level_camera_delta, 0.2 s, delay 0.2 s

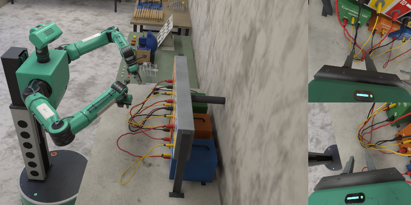R -109 1026 1406, 8 86 50, 99 0 -16, 36. L -26 1004 1648, 42 87 -25, -4 -26 -97, 36. Base. Camera 1287, 4 58 82, 100 -7 0

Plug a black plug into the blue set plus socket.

R501500502500500500500 L501500502500500500500 B514559537
